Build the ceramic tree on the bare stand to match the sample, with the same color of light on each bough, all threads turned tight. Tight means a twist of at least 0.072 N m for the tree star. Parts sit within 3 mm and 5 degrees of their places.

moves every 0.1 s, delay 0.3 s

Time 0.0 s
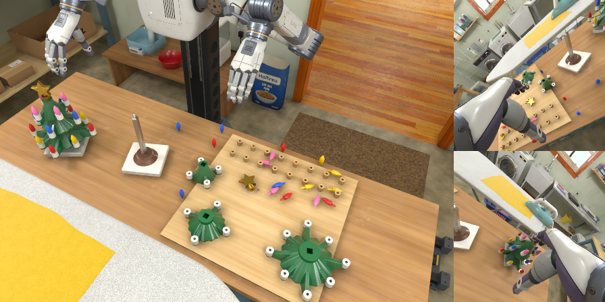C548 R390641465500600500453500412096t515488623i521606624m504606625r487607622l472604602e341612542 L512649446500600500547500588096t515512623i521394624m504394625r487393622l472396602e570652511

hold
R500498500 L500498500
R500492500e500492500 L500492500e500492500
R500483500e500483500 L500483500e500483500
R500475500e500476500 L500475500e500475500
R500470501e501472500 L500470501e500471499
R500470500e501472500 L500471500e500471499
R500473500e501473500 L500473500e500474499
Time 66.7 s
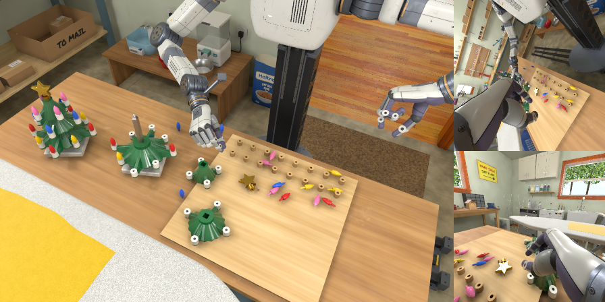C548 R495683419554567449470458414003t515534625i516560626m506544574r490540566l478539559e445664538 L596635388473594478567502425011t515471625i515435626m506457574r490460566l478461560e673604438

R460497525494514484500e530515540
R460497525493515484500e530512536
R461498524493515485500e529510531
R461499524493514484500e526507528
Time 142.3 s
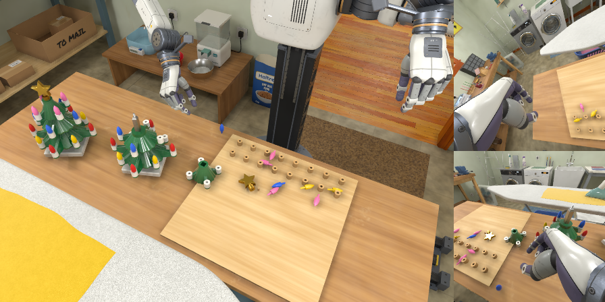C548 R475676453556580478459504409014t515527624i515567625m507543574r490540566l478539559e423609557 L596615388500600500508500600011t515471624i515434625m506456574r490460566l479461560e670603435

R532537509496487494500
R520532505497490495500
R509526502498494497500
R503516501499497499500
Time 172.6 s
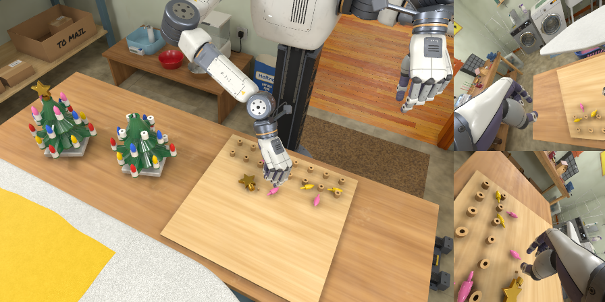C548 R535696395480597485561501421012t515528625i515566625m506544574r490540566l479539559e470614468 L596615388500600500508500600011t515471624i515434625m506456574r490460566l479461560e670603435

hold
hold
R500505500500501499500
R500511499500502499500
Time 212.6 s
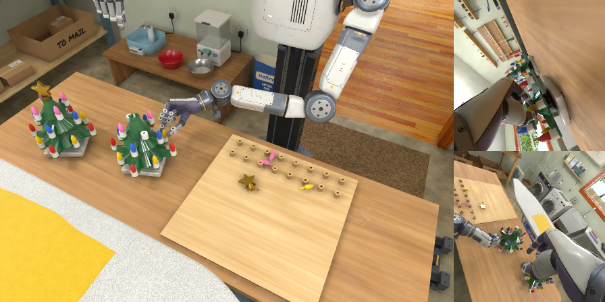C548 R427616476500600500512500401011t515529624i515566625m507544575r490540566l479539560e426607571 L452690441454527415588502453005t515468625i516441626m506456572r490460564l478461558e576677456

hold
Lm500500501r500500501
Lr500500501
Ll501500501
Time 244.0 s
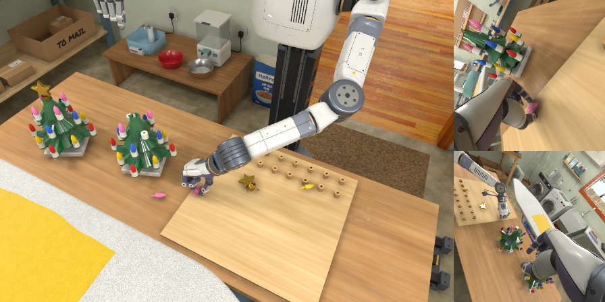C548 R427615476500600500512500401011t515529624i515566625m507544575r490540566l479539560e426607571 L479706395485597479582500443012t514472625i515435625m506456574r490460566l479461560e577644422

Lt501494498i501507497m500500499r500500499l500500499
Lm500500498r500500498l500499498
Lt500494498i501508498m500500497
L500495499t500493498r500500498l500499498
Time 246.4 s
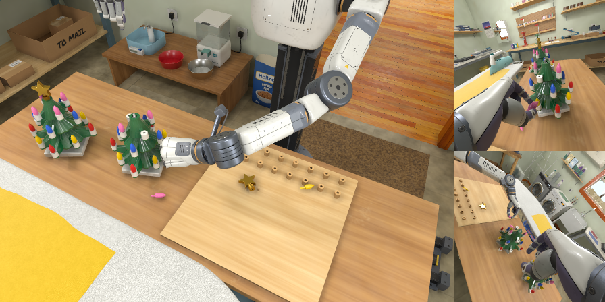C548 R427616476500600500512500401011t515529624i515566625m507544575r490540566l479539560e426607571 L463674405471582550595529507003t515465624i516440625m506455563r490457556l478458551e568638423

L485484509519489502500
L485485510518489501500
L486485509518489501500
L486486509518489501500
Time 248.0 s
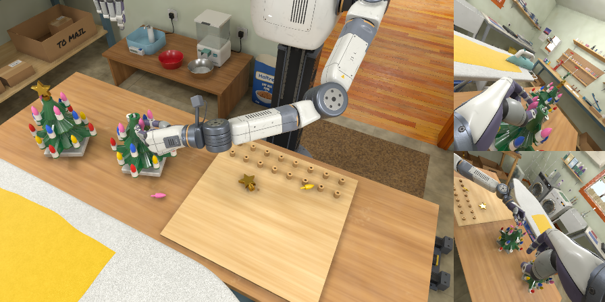C548 R427616476500600500512500401011t515529624i515566625m507544575r490540566l479539560e426607571 L444661417435525572574502567003t515465624i516440625m506455563r490457556l478458551e570650429

hold
L501503500501500499500
L501506500
L501510500501500499500
L500511500
L500512500
L500511500
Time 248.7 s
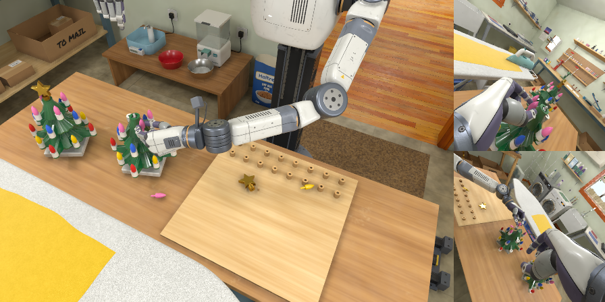C548 R427616476500600500512500401011t515529624i515566625m507544575r490540566l479539560e426607571 L444662417435525572574501567003t515465624i516440625m506455563r490457556l478458551e569650430

L501507500
hold
hold
hold
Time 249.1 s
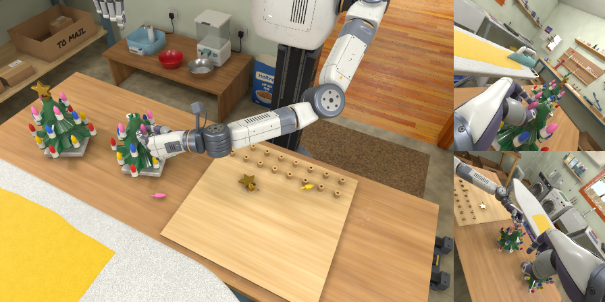C548 R427616476500600500512500401011t515529624i515566625m507544575r490540566l479539560e426607571 L444666417435525572574500567003t515465624i516440625m506455563r490457556l478458551e568652431

R500488500t500499500 Lt500497499i500503499
R501476497500500501500 L501499499t499500500i500500501
R505465486499500504500 L505494493t500502500i500498500
R509465472500501507500 L513487487499501499500t500504500i500497500
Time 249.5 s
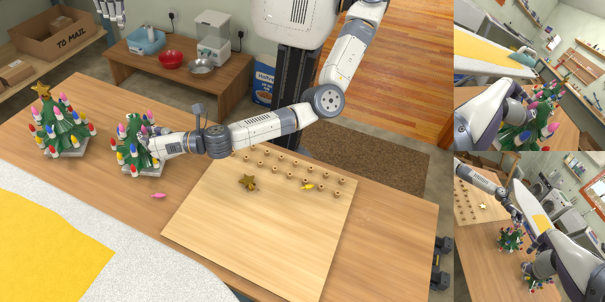C548 R427615476500600500512500401011t515529624i515566625m507544575r490540566l479539560e426607571 L444666417435525572574500567003t516465624i516440625m506455563r490457556l478458551e569653432

R513482457500501508500 L525480482496501497500
R516504447500501508500 L536477482491502494500t500503500m500501503r500501502l500501502e539480468
R518525445499500507500 L546477484488502492500t500503500m500502504r500501504l501502503
R517533448499500507500 L552476487487503491500i500499500m500501508r500503505l501502506
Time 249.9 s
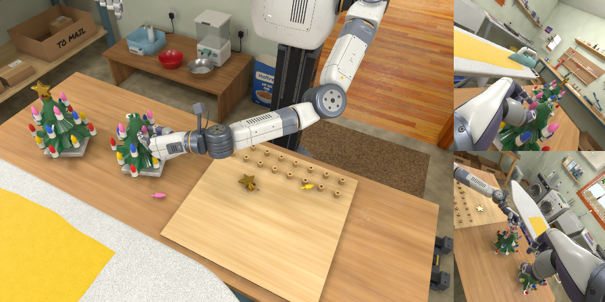C548 R428605472496600499511499401012t515528624i515566625m507544575r490540566l479539560e423608559 L446664415435525572574500567006t515467624i516438625m506455563r490457556l478458551e570652430

R515538452499501507500 L555478489488503491500r500501506l500501503
R514540453499501507500e504511469 L556478490488503491500r500500504
R514543454499501506500 L557479490489503492500m500500502r500500504l500500502
R514545455499500506500 L558479490489503492500m500500502r500500502e551471488
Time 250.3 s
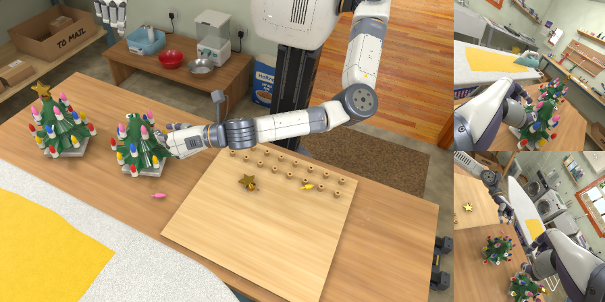C548 R434610451486599499511500401012t515528624i515566625m507544575r490540566l479539560e422611540 L462656408440541569576502565010t515471624i516435625m507457567r490459560l479460554e588643418

R513547458499500506500 L557480490489503492500m500500502r500500502
R512548459499500507500 L557479491488503492500m500500502r500500501l500500502
R512549461499501506500 L556480492489502492500
R512549462499501506500 L556480492489502492500l501500501
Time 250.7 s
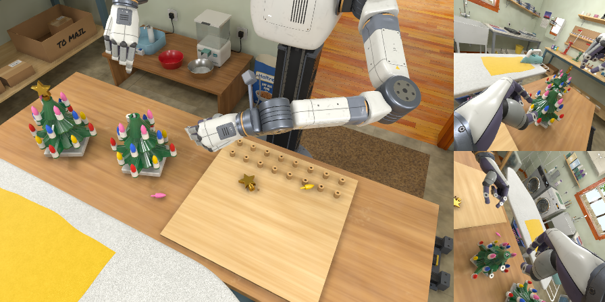C548 R439626434478598499509501400012t515528624i515566625m507544575r490540566l479539560e424616528 L484649404447557563578503562011t515471624i516435625m507457572r490460565l478460557e608633411

R512550463499501506500 L557481492490503492500
R511552464499500507500 L557481492489503492500e543477509
R510553466499500507500 L556481492489503492500l500501500
R510554467498500506500 L557481492489503492500
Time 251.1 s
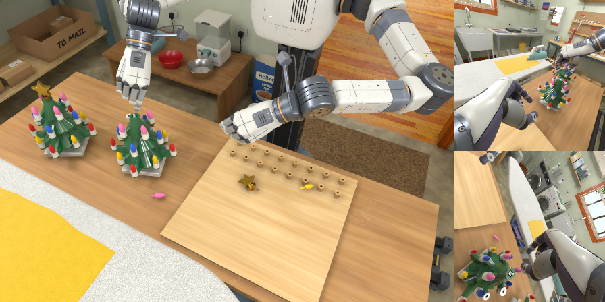C548 R444645418470595498509501400012t515528624i515566625m507544575r490540566l479539560e428624517 L506642400455571554580504560011t515471624i516435625m507457574r490460566l478460559e626624411

R509555470498501506500 L557481493490503492500
R509557471499501506500e522521478 L557481493490502492500
R508558474499501507500 L556482493489502492500
R507559478499500507500 L557482493489502492500
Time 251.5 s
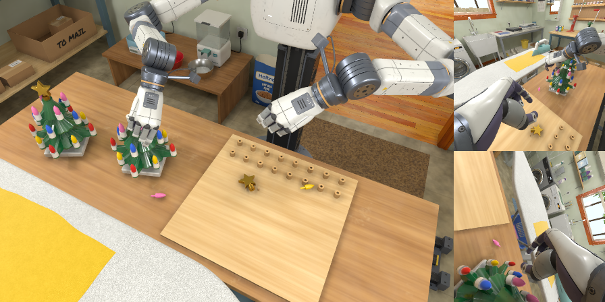C548 R447665405462593497508501400012t515528624i515566625m507544575r490540566l479539560e435632507 L529635397465583544582504556011t515471624i516435625m507457574r490460566l479461559e642616415

R505556485499500506500 L558482493489503492500
R502549490499501505500 L558482493489503492500
R501537495499501503500 L557482493489503492500
R500525498499500502500 L556483494489502491500
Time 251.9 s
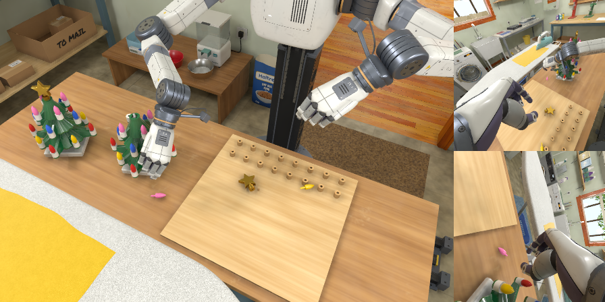C548 R450687394455589497508500400012t515528624i515566625m507544575r490540566l479539560e444641499 L551628394475591532584504554011t515471624i516435625m507457574r490460566l479461559e656611423

R500512500 L556483494488502491500
L556484495488502491500
L549485495488503491500
L540488496489503491500
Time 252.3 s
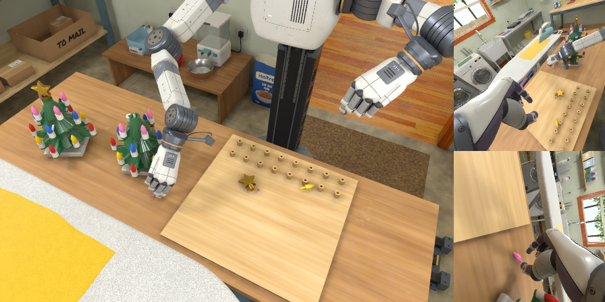C548 R451702391450587496507500400012t515528624i515566625m507544575r490540566l479539560e450647496 L574622391486597519586503550011t515471624i516435625m507457574r490460566l479461559e667607432

L524493497492502494500
R499501500
L501500500
hold
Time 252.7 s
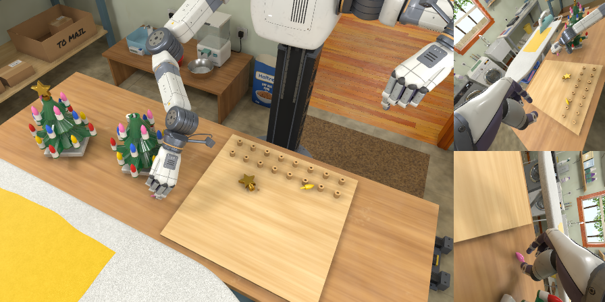C548 R451703392450587496507499400012t515528624i515566625m507544575r490540566l479539560e451648496 L593616388498600503588501547011t515471624i516435625m507457574r490460566l479461559e674605440

hold
R500505500501501500500
R501510500
R501513500
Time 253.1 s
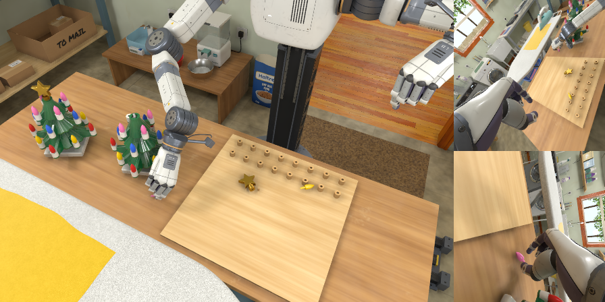C548 R451703392450587496507500400012t515528624i515566625m507544575r490540566l479539560e451648496 L596615388500600500588500547011t515471624i516435625m507457574r490460566l479461559e675604442

R501512499
R500508499
R500504500
Ri500501500
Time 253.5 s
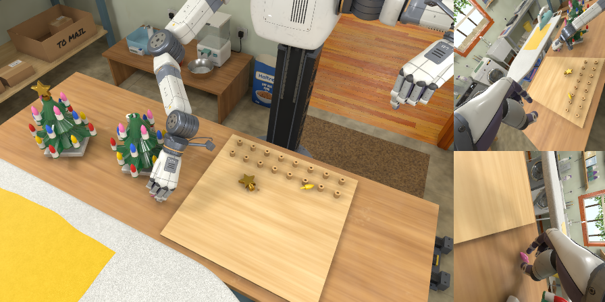C548 R451707392450587497506501400012t515528624i515566625m507544575r490540566l479539560e452649496 L596616388500600500588500547011t515471624i516435625m507457574r490460566l479461559e675604442

hold
Rt500500501
Rt500504500i500496500
hold
Rt500505500i500495500
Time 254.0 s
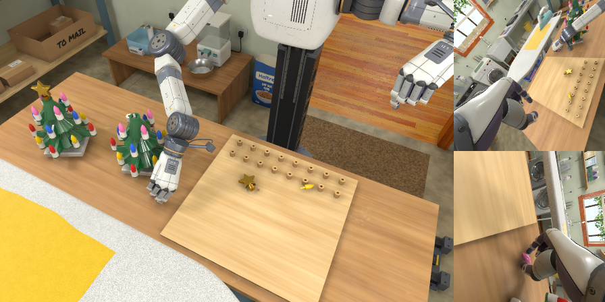C548 R451708392450587497506500400012t515528624i515566625m507544575r490540566l479539560e453650496 L596615388500600500588500547011t515471624i516435625m507457574r490460566l479461559e675604442

Rt501507498i501493498m500500499
Rt502522492i504477491m500500497r500501498l500501498
Rt504534483i507466482r500500497l501500497
R499495501t503530486i506470485m500500497l501501497
R500484501t504530486i506469484m500500497r500500497l501501497e493491500
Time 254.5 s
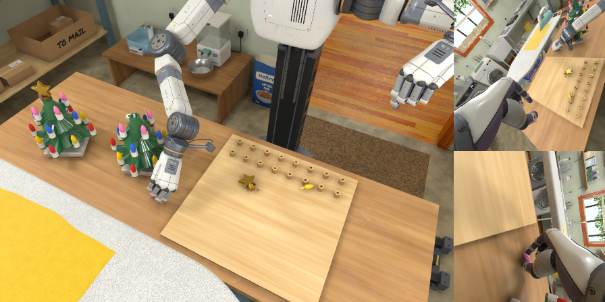C548 R451708391450587497506500400005t515533624i515562625m507544574r490540566l479539560e453650496 L596615388500600500588500547011t515471624i516435625m507457574r490460566l479461559e675604442

R499471500500501496500t504527488i506472487m500500497r500500497e488486502
R498462501499501489500t503520492i504479491m500500497r500500497l500500498e484483504
R495456504499502483500t502512496i502488496m500500497r500500497l500500498
R492451506499502480500t501507498i499492498m500500497l500500498
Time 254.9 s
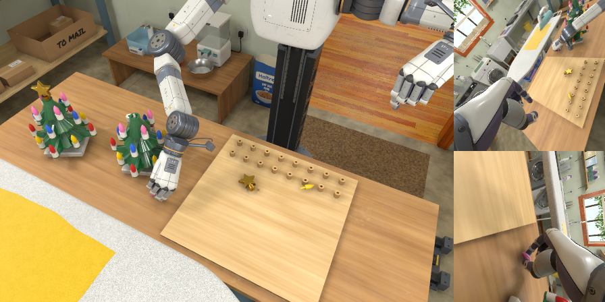C548 R451706392450587497506500400000t515536623i516559624m507544571r490540563l479540556e452649496 L596616388500600500588500547011t515471624i516435625m507457574r490460566l479461559e675604442

R491450509499502478500t502506498i496493497m500500497r500501497l500501498
R490450511499502478500t502505499i499494498m500500497l500501498
R489451515500502478500t502505499i501495498m500500497
R488451516500502478500t502508498i501493498m500501498r499501499l500501499
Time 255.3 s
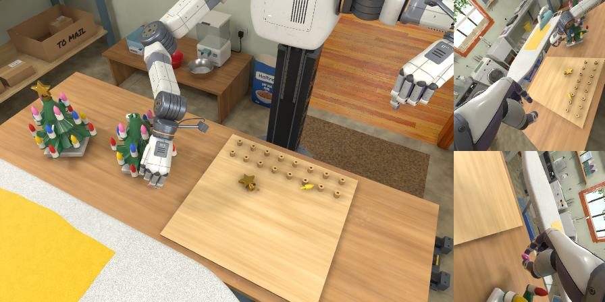C548 R450690393467594497504498400002t514535623i517560625m507544567r491540559l479540553e445642499 L596615388500600500588500547011t515471624i516435625m507457574r490460566l479461559e675604442

R487454519499502478500t502511497i502491497
R486455521499503478500t501513496i502488496r499501499
R484458523499503478500t501510497i502490497r500501499e485488520
R483461524500502478500t501511496i502488496r500502499
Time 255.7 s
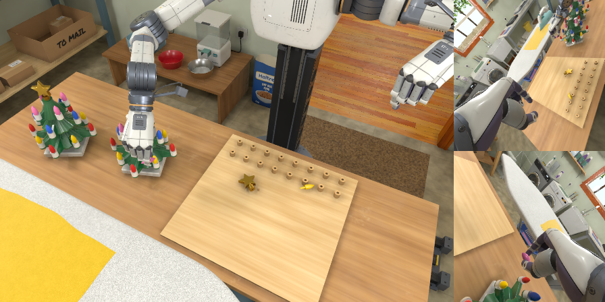C548 R447671398495600496501496400003t516534624i516560625m507544563r490541557l478541552e438636505 L596615388500600500588500547011t515471624i516435625m507457574r490460566l479461559e675604442

R481465527500502478500t501509497i501491497
R481469530499502478500t501511496i501489496
R480476533499502478500t501509497i501491497
R478483535499502478500t501511496i502489496
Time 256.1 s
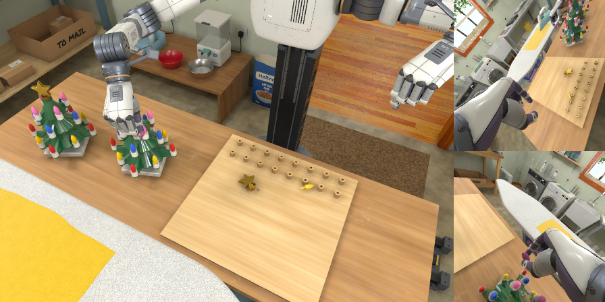C548 R443655407524597495496495400003t516535624i517560625m507545563r490542556l478542551e432632512 L596616388500600500588500547011t515471624i516435625m507457574r490460566l479461559e675605442

R478493536500502478500t501514495i502486495
R478503535500502478500t501513496i502488496
R480514533499502478500t501511496i501489496
R482524529499502478500t501509497i501491497
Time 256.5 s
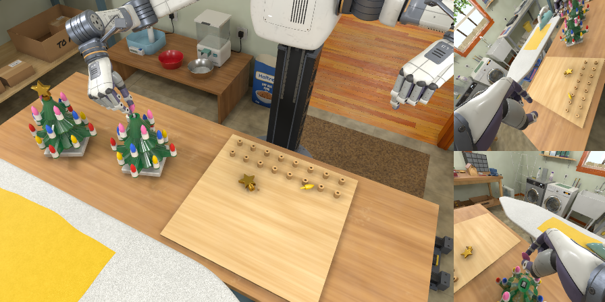C548 R436644419550586492492496400003t516535624i516560625m507545563r490543556l478542551e429632522 L596615388500600500588500547011t515471624i516435625m507457574r490460566l479461559e675605442

R485530524499502478500t500507498i500493498
R489533516500502479500i501493498
R494531509500501484500
R498526504500501491500t501508498i501492498
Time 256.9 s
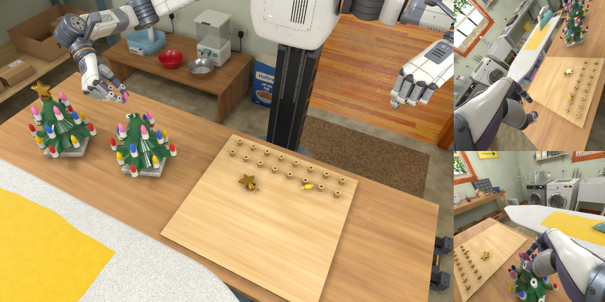C548 R429647432572568489488497401003t516535624i516559625m507545563r490543556l478542551e429637533 L596615388500600500588500547011t515471624i516435625m507457574r490460566l479461559e675605442

R500517501
R500509500500500499500
Rt501507498i501493498
Rt500506498i501494498
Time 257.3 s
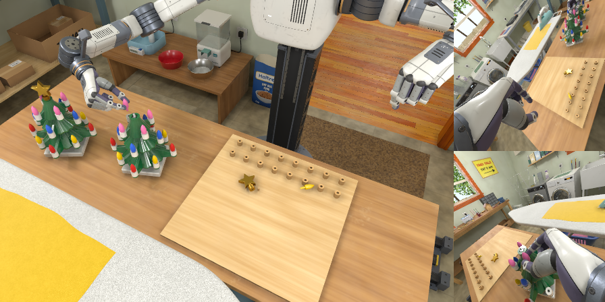C548 R427658436585551488486500401003t516535624i516560625m507545563r490543556l478542551e431644535 L596615388500600500588500547011t515471624i516435625m507457574r490460566l479461559e675605442

Rt500505498i501495498r500500501
Rt500504499m500499501r500499501l500499501
R500502501t501505499m500499502
R500505501499500501500t501508498i501492498m500500501e499499502
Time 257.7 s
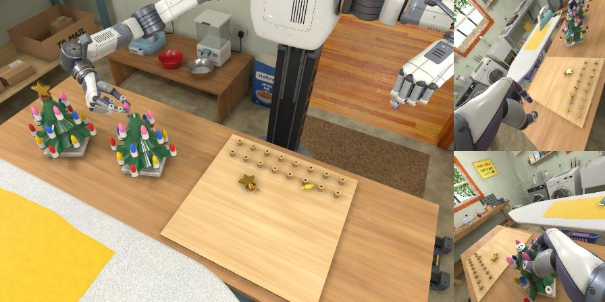C548 R427660436586550487486500401003t516535624i516560625m507545563r490543556l478542551e432645534 L596615388500600500588500547011t515471624i516435625m507457574r490460566l479461559e675605442

R499509500t501510497i501491498l501500500
R499512500m500501499r500501499l501501499
R500512500t500508498
R501511500t500507498i501493498
